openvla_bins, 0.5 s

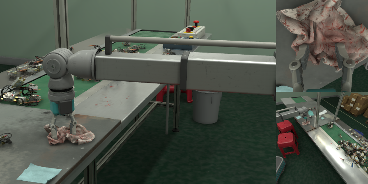R -199 112 1069, 0 95 31, 90 -14 41, 38. Camera 1217, 1 -95 -31

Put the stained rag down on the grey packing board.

129 92 116 128 128 128 138
